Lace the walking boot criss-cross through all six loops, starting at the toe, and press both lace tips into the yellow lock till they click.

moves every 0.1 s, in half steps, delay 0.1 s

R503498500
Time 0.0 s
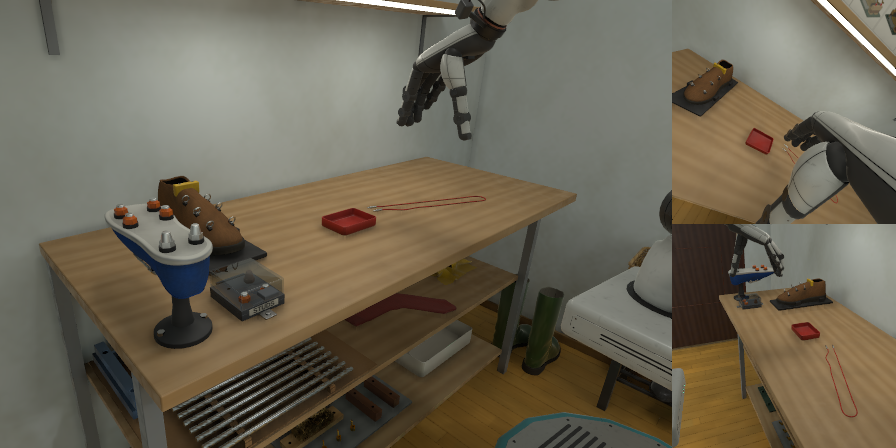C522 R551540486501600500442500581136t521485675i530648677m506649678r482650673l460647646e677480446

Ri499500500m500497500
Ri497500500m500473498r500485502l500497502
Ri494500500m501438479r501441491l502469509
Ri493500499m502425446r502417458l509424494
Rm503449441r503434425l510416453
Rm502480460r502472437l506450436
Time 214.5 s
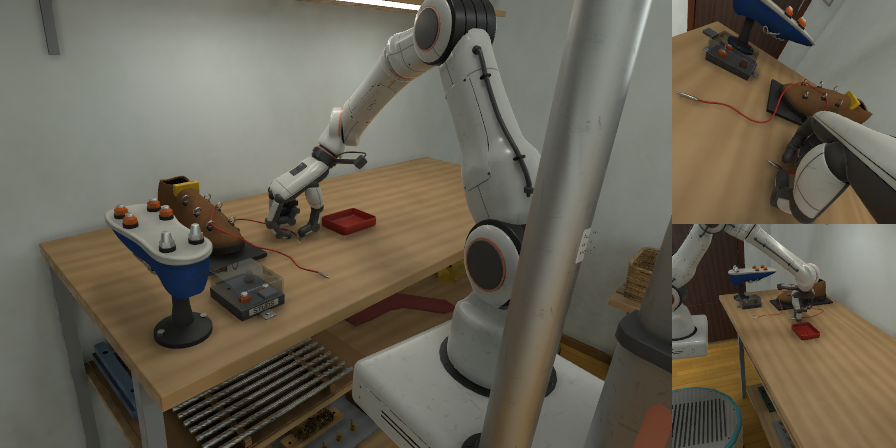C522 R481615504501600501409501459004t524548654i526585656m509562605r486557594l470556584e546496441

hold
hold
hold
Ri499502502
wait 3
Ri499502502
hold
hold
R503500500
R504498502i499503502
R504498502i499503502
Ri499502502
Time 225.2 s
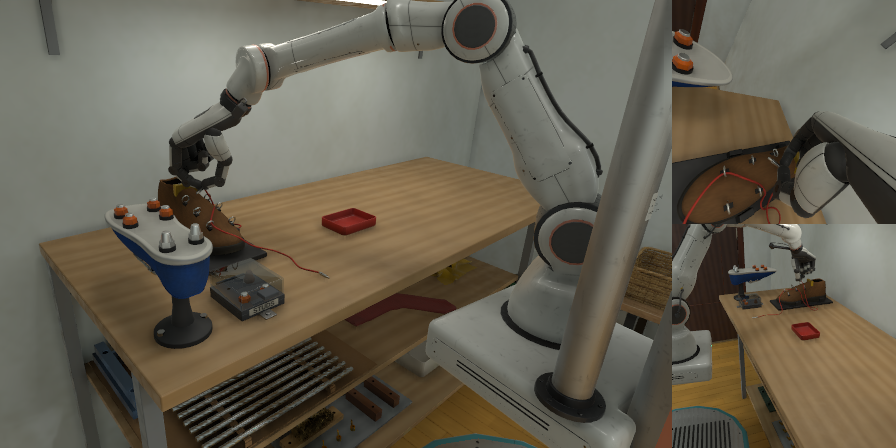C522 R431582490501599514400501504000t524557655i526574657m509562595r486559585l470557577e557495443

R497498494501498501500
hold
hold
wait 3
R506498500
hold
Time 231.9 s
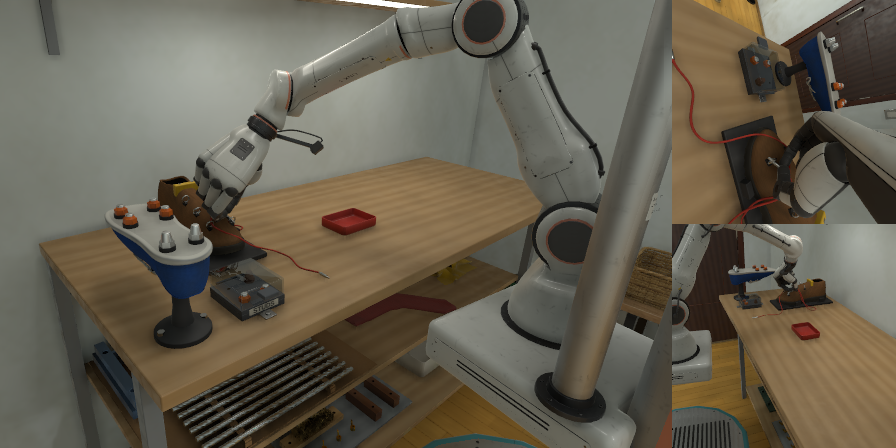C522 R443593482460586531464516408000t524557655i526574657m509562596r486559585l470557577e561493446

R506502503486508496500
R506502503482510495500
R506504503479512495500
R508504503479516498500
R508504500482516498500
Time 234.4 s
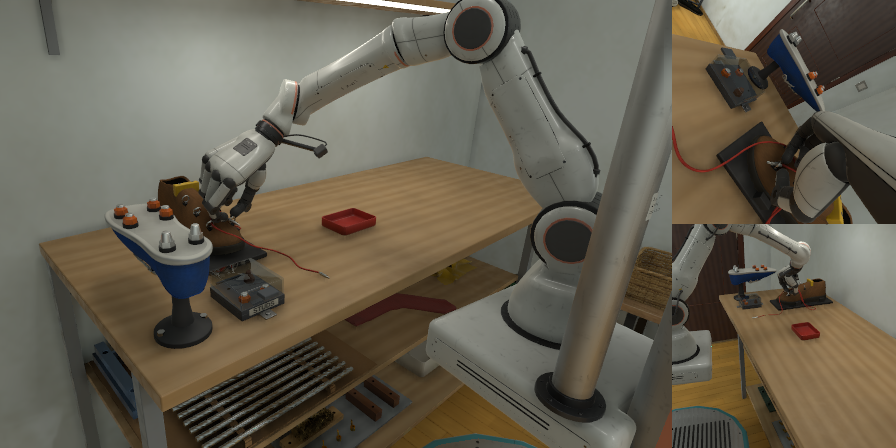C522 R446595482469594513446494416001t524549654i526583656m509561604r486558594l469556584e560495451

hold
hold
hold
Ri500501500
hold
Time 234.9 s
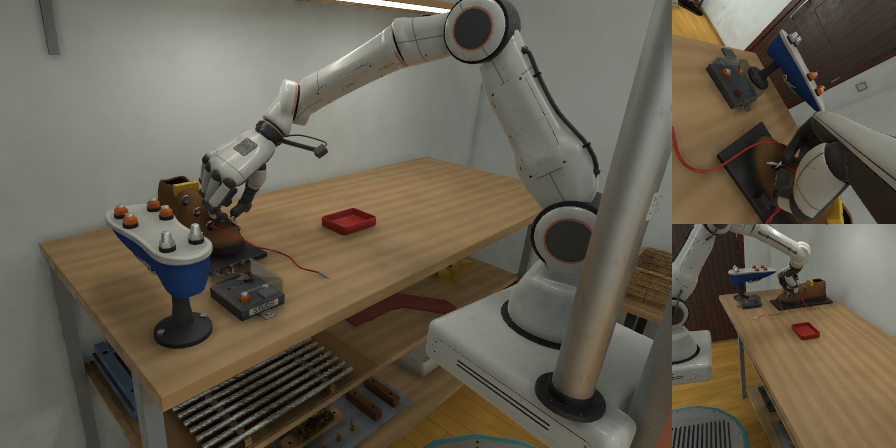C522 R446596482469594513446494416001t524549654i526583656m509561605r486557594l470556585e560495451

R501498499t500496500i499504500
R503494497
R506490497i499505501
R512488495500500503500
R516492491498500510500i500501500
R519502488496498514500
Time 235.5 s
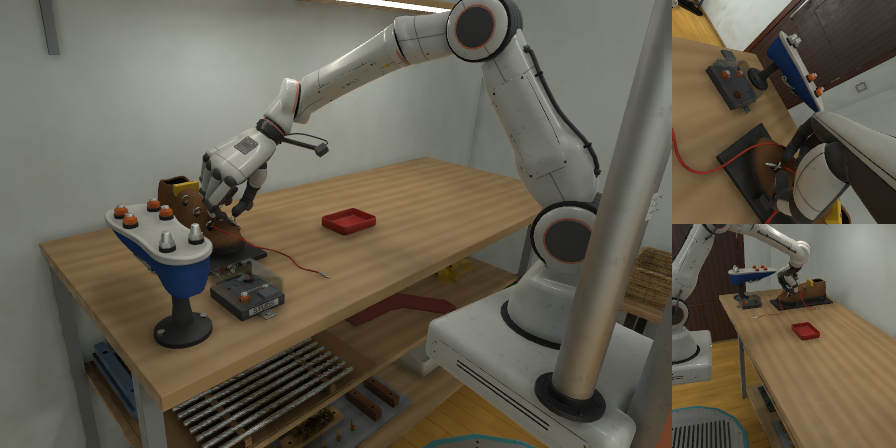C522 R447594481467594513446493416007t524546654i525588657m509562605r486557594l470556585e562494450

R520510490498498515500
R515516492496500514500
R507516493498500510500
R500514497
R500508500499500501500
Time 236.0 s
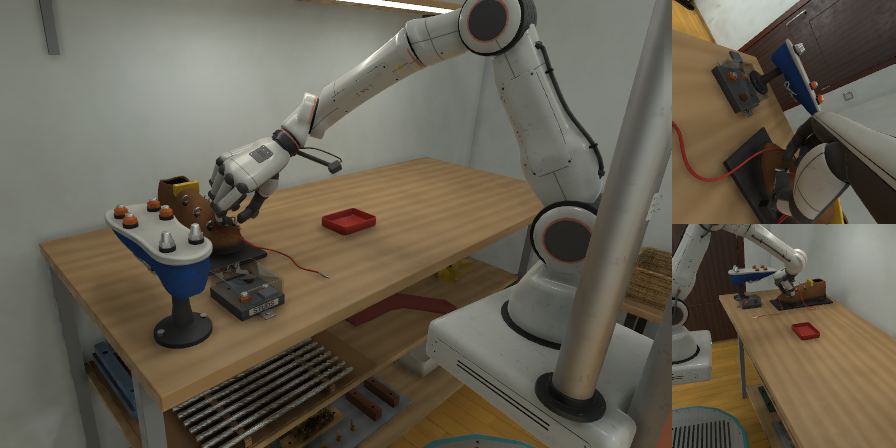C522 R449598479457589511448485416008t524545654i525588656m509561605r486557594l470556585e565492450

R500504500
R501504501
hold
Ri499501502
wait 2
R500502503
Rt500503501i500499502
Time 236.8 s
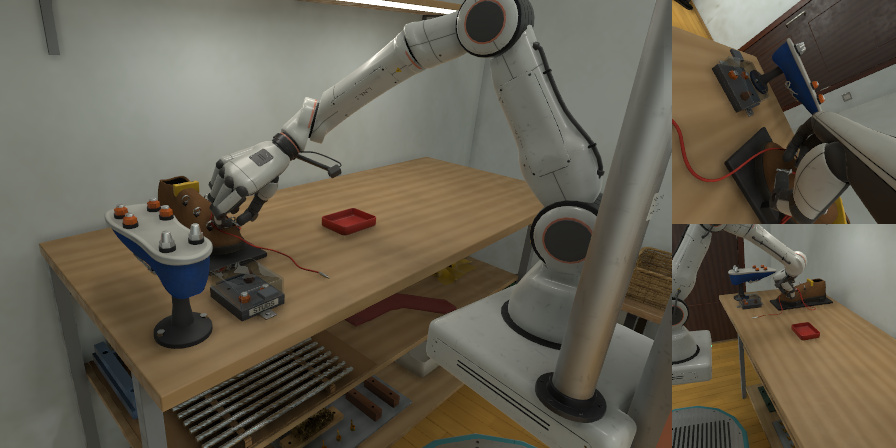C522 R449598479456589510448484416007t524545654i525587656m509561605r486557594l470556585e564493450

Rt500505500i500496501
hold
R501504504t500499500i500496501
Ri501496501
hold
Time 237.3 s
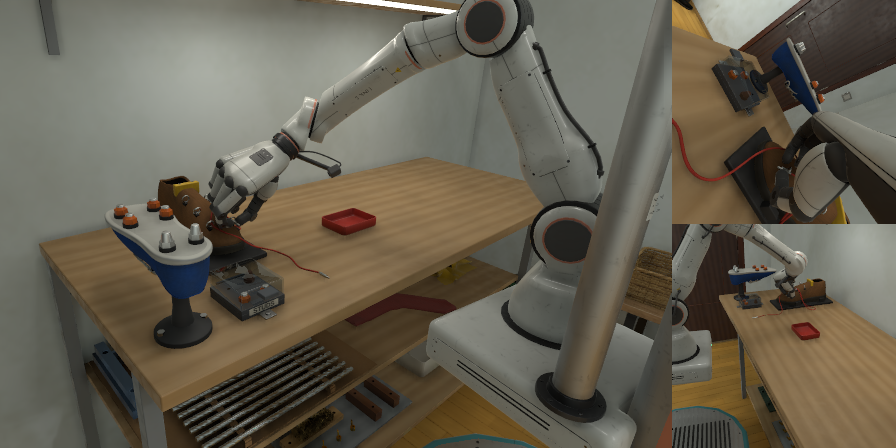C522 R449598479456589510448484416003t525547655i526582656m509561605r486557594l470556585e564493450

Ri500496501
Ri500496501
hold
Rt500503499i500501500
Rt500506498i500499499m500500497r500501497l500500497
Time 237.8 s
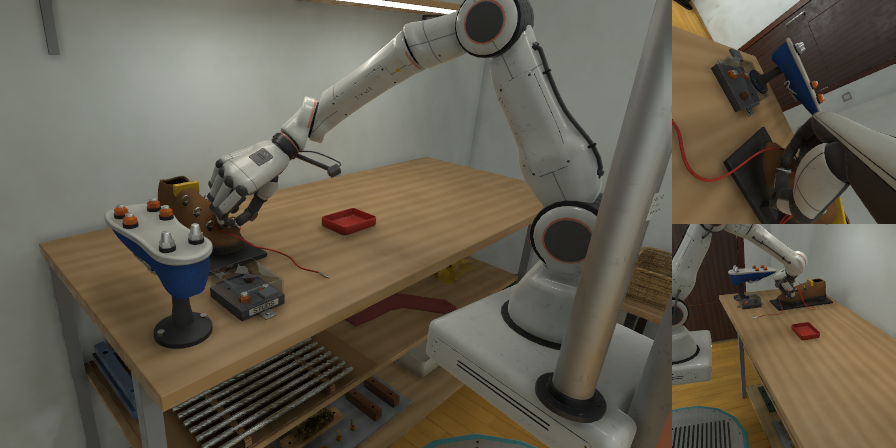C522 R449598479456589510448484416002t525546655i526578656m509561605r486557594l470556585e564493450

Ri500498499m500499495r500500496l501500496
R501502501r500500496
Rm500500495r500500496l501501496
Rm500500495r500500496
Rm500500496r500501496l500501497
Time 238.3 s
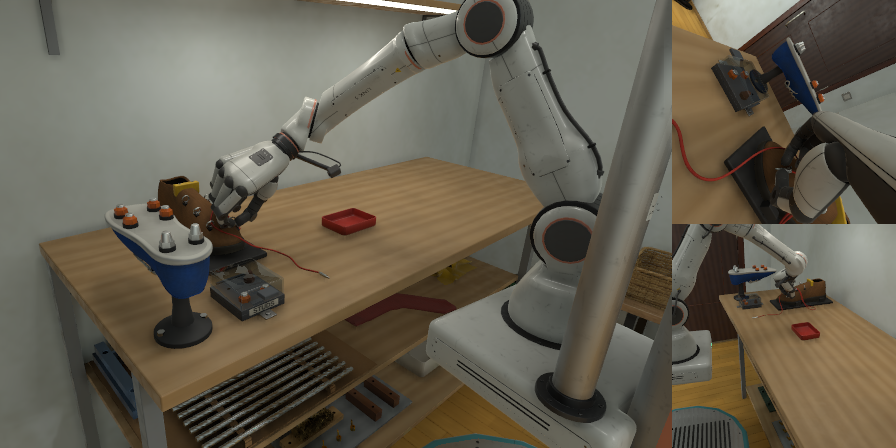C522 R449598479456589510448484416000t525548654i526579655m509561599r486557588l470556579e564493450

Rm500500496r500501496l500501497
hold
Rm500501497r499501497l500501497
hold
Rm500502498r500502498
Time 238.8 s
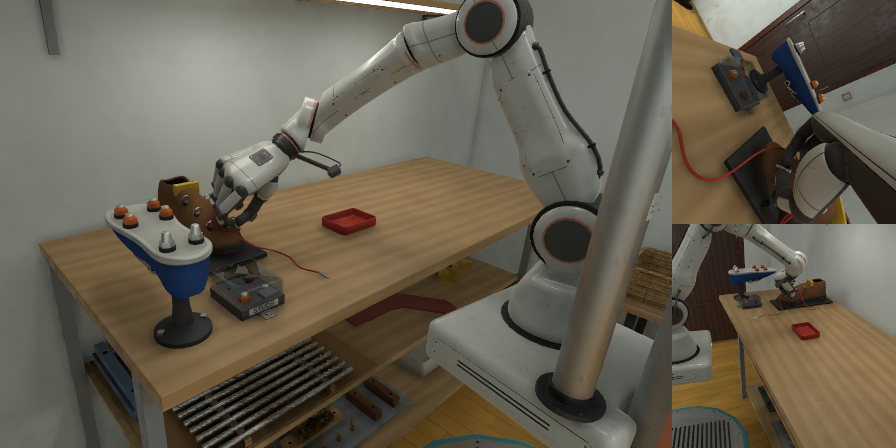C522 R449598479456589510448484416000t525549654i526579655m509562593r486558582l469558575e564493450

hold
hold
hold
hold
hold
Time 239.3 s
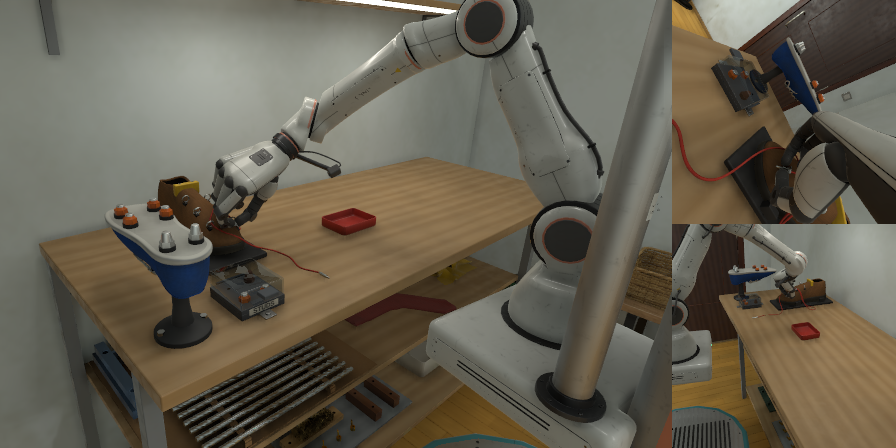C522 R449598479456589510448484416001t525549654i526579655m509563591r486560581l469558574e564493450

hold
hold
hold
R503500500
R506500500
R506498500
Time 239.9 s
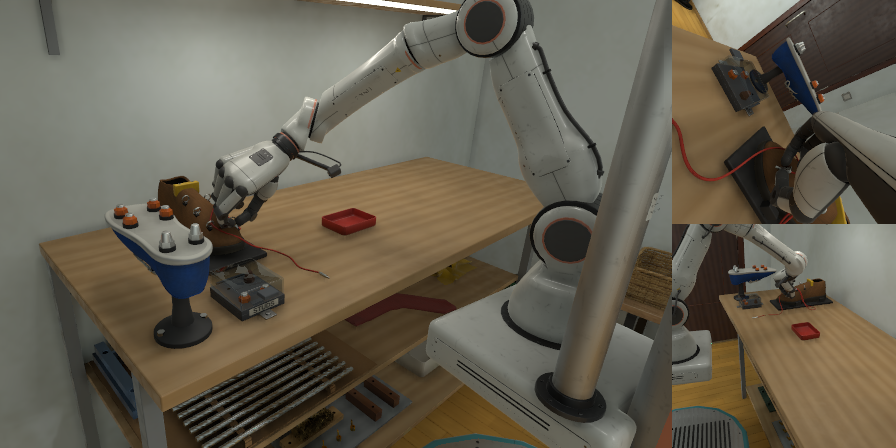C522 R449598479456589510448484416001t525549654i526579656m509563591r486560581l469558574e564493450

hold
Ri501496498
hold
hold
Rt500501500i500501501
Rt500499501i499503502
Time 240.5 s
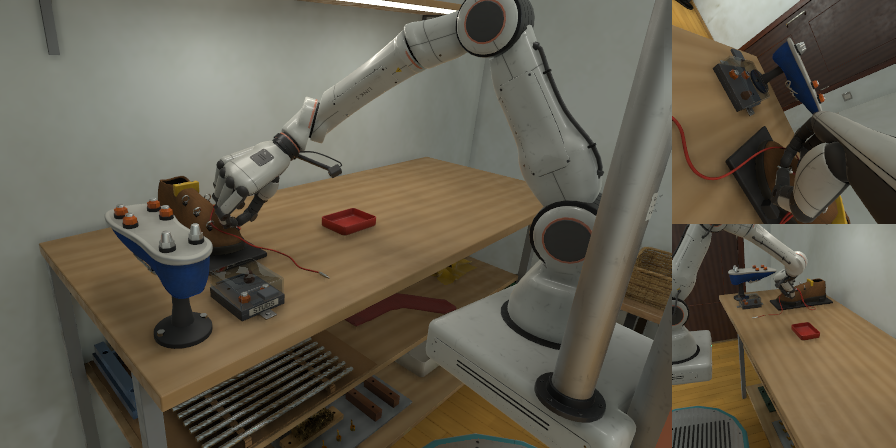C522 R449598479457589510448484416000t525550654i527576655m509563591r486560581l469558574e564493450

Rt500498500i499504501
Rt500497500i499504501
R501498499t500497500i499504500
hold
Rt500501500
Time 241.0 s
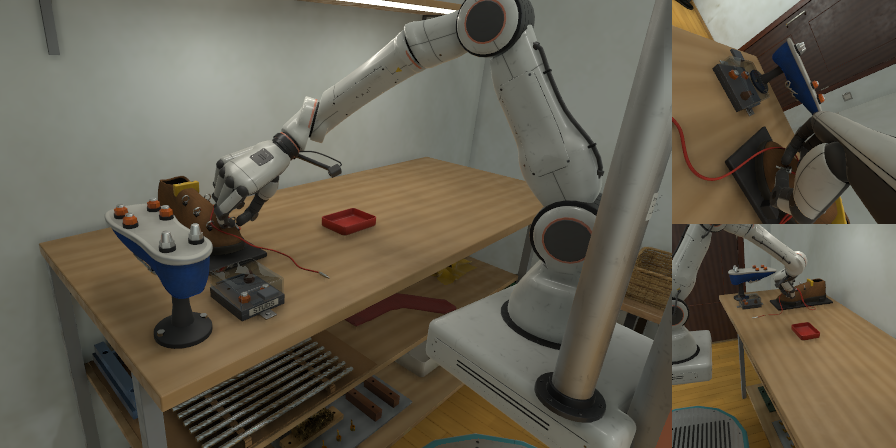C522 R449598479457589510448484416004t525547654i526582656m509563591r486560581l469558574e564493450

hold
R504498499
R507498499i500501501
Ri500500501
R504496499
hold
Ri500502500m500499504r500499503l500499502
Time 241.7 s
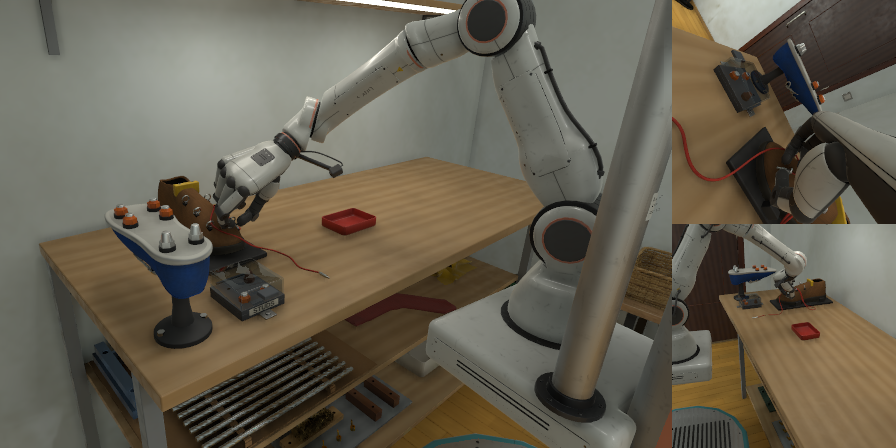C522 R450598479457589510448484416003t525548654i526582657m509563591r486560581l469558574e565492450

Rm500499508
Rm499500509r500498508l501498507
R503500500m499500503
Rt499505500i500495500m500500506r500499508l501499507
R503500500
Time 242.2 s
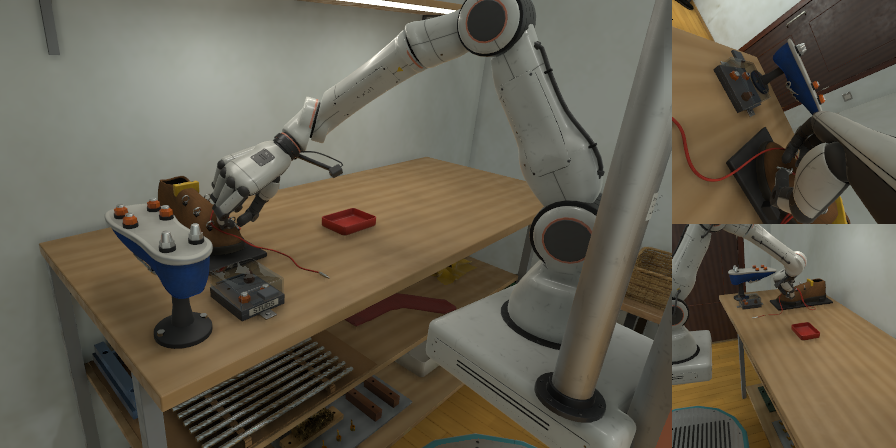C522 R450598479457589510448484416001t524550654i526583657m509562601r486557591l470556582e565492450

Rt500504500i500495500m500500505
Rt500498500i500495500
Rt500500499i500499499m499500500
Rt501502499i501497498m500500496r499500496l500501497
Rm500499495l501500496
Rt500503499m500500495r500500496l501501496
Ri500496498m500500495r500500496l501501496
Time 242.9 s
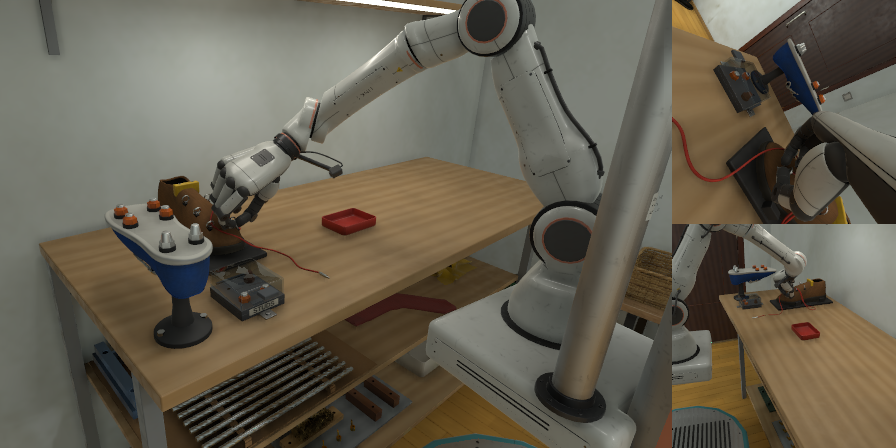C522 R450598479457589510448484416000t525553654i526579656m509561601r486557590l470556581e565492450

Rm500500496r500501496
Rm500500496r500501496l500501497
Rm500500496r500501496l500501497
Rm500501496l500501497
Rr500501498
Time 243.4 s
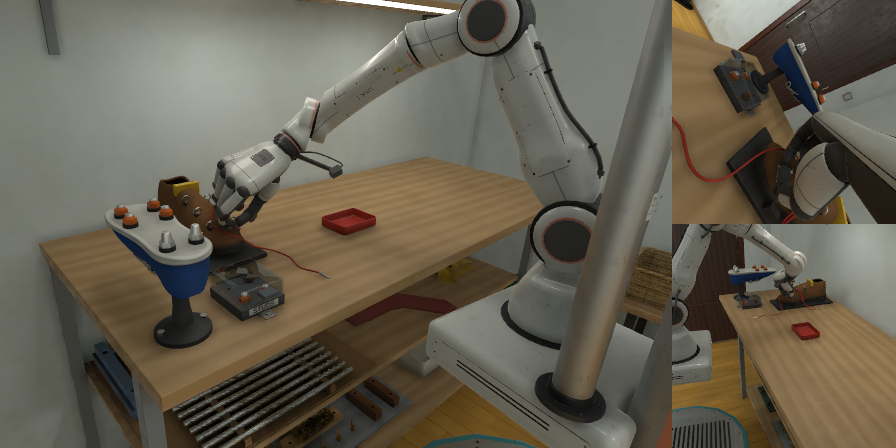C522 R450598479457589510448484416000t525554653i526579656m509562594r486558584l470558576e565492450

Rm500501498r499502498
hold
R503500500
R504500499
R507500499
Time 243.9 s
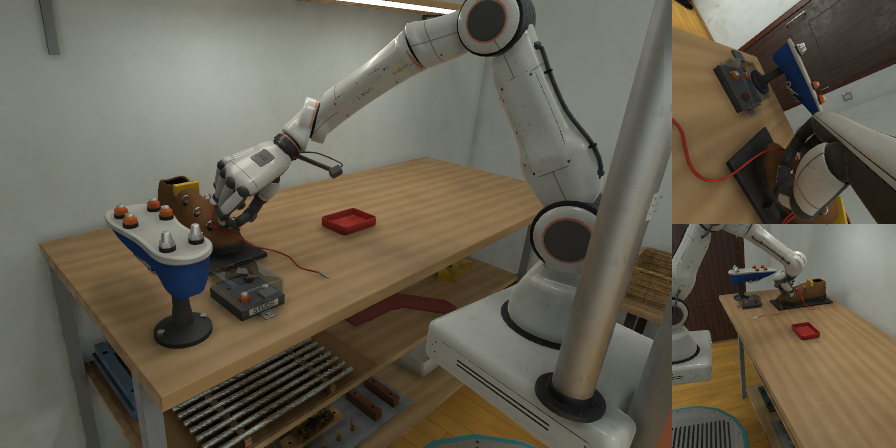C522 R450598479457589510448484416000t525554653i526579656m509563591r485560582l469559574e565492450

R507500499t500501500
Ri500499500
Rt500500501i500500501m500500502r500500501
Rm500500503r500500502l501499502
Ri500499500m500500504r500499503
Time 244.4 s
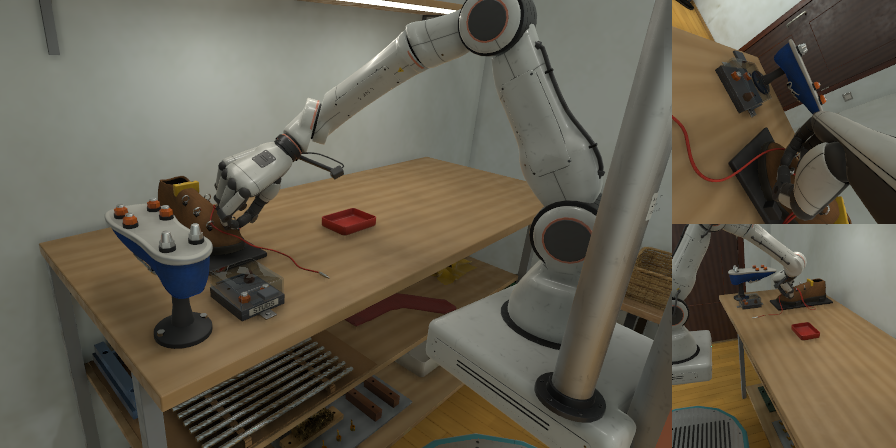C522 R450599479457589510448484416000t525555654i526577656m509563593r486559583l470558575e565492450

Rt500501500l500499502
Rt500503501i500497501m500499512r500498510l500498509
R504498499t500504501
R506500497t500501499i500500499m499500507r500499506l501499505
R506502497t500503497i500498497m499501497r500501497l501501498
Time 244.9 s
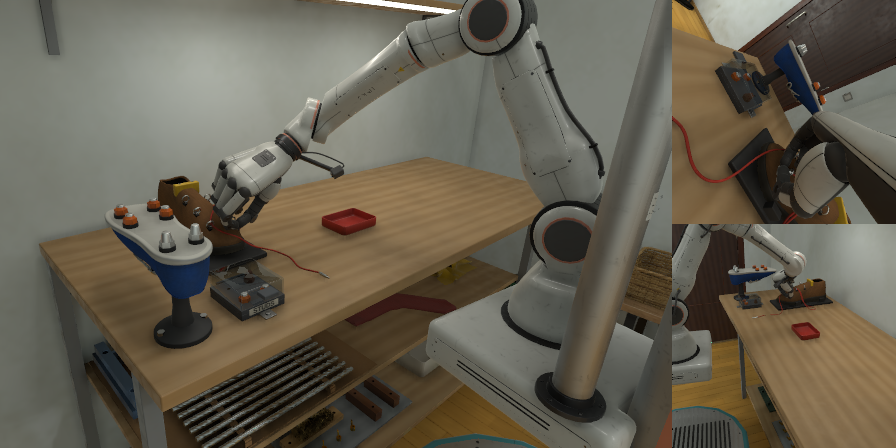C522 R451599478457589510448484416000t525556655i526576657m509561605r486557593l470556584e565492450

Rm500499495r500500496l501501496
Ri500496499m500500495r500500496
Rt500503499m500500495r500500496l501501497
Rm500500496r500501496l501501497
Rt500502499i500498499m500500498r500500498l500500498
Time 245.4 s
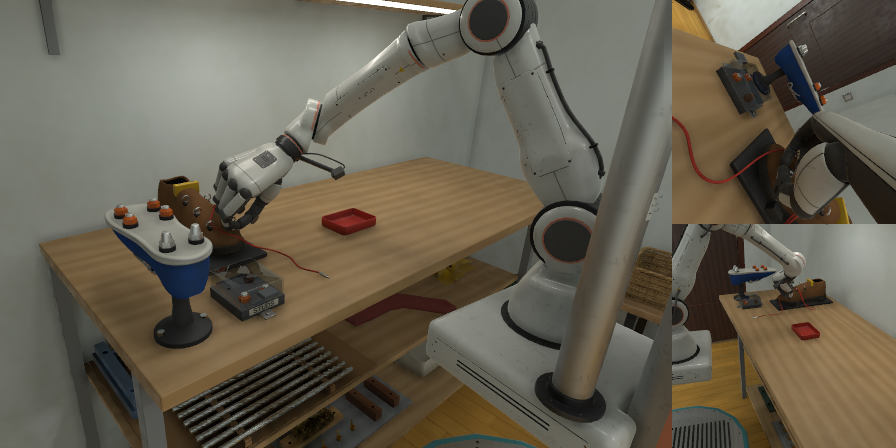C522 R451599478457589510448484416000t524555654i526576656m509562597r486558587l470557579e565492449

Rt500501499i500500499m500500502r500500502l500499501
Rt500499500i500501500m500500503l500499502
Rt500498500i500502500r500500502l500500502
Rt500497500i500503500
Rt500497500i499503500
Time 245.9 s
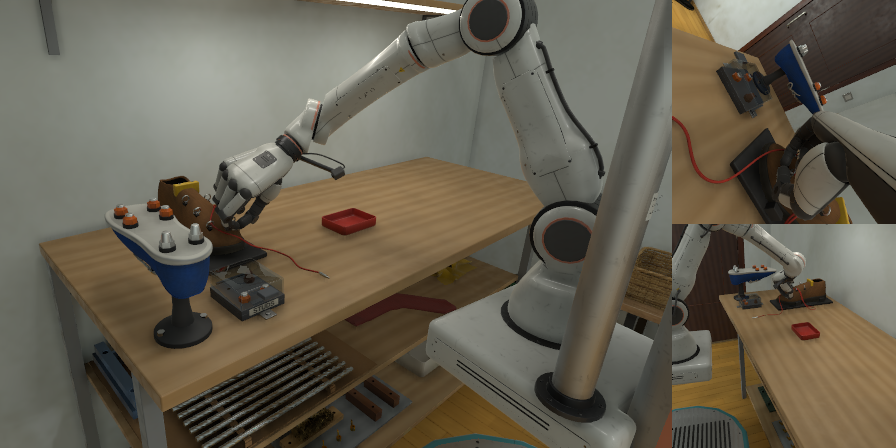C522 R451599478457589510448484416000t524553654i526578656m509562599r486557589l469557580e565492450

Rt500497500i499504500
hold
hold
Ri500502500
Ri500502500m500500501r500500501l501500501
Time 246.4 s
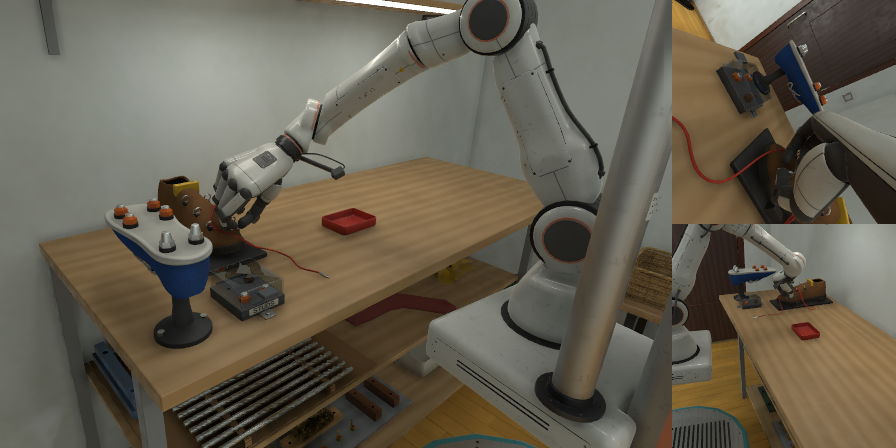C522 R451599478457589510448484416000t524550654i526582656m509562600r486557589l469557580e565492450

R500498500
R497496503
R496496504
R497496503
Ri499500501
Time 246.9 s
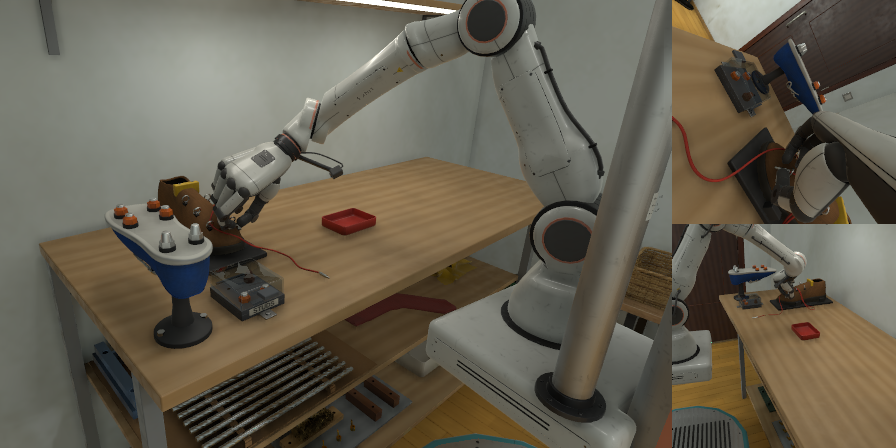C522 R450599479457590510448484416001t524550654i526583655m509562600r486557590l470557581e565492450

R501498501
Rt500504500i500498501m499500505r500500504l500499503
Rt500505500i500496501
hold
Rt500504500i501496501
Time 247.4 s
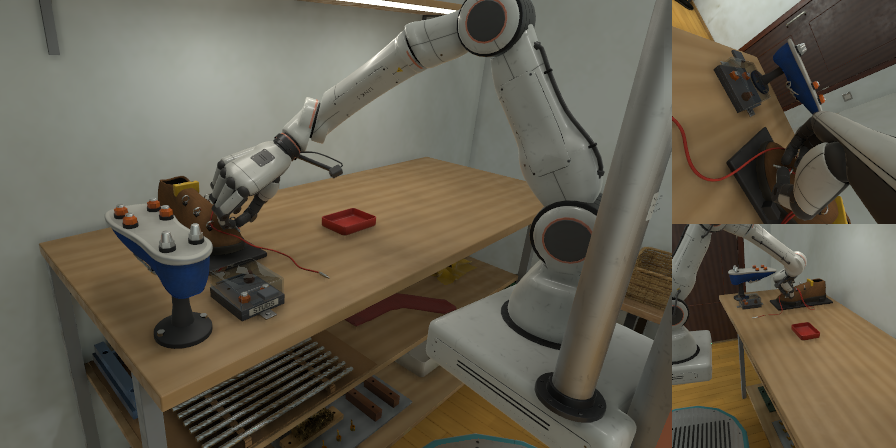C522 R450598479457589510448484416000t525554655i526580656m509561605r486557594l470556584e565492450

Ri500501500m500501501
Rt500499500i500499500
Rt500501498i500497498m500500498r500500498l500500499
Rt500502498i501496498m500499495r500500496l501500496
Rr500500496l501501496
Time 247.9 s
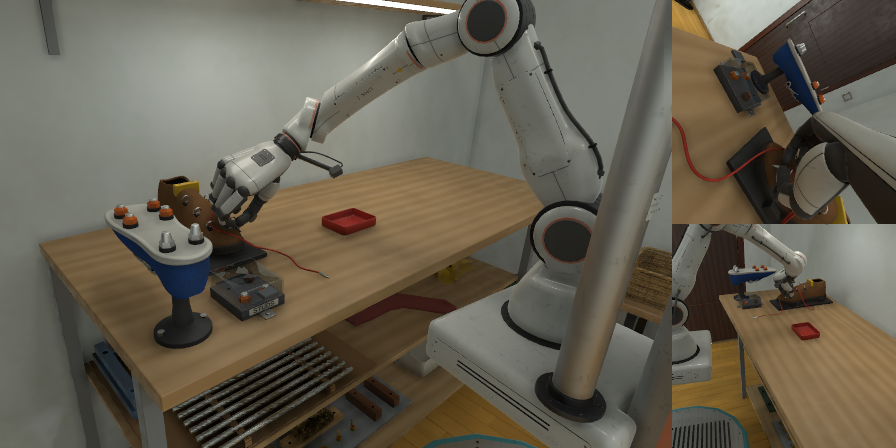C522 R450598479457589510448484416000t525555654i526579656m509561603r486557592l470556583e565492450

Rm500500495r500500496l501501496
Rm500500495r500500496l501501497
Rm500500496r500501496l500501497
Rm500500496r500501496l500501497
Rm500501496r499501496l500501497
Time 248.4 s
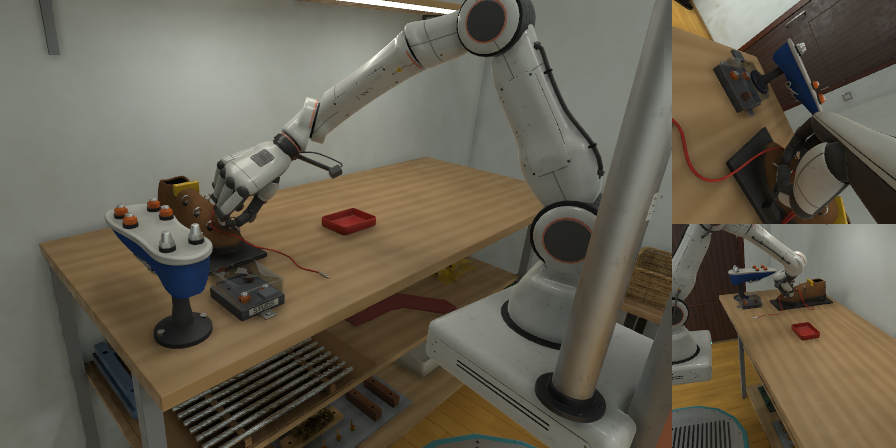C522 R450598479457589510448484416000t525556653i527579656m509561595r486558585l470558577e565492450

Rr499501497l500501497
Rm500502498r499502498
hold
R504498499
hold
R506494497
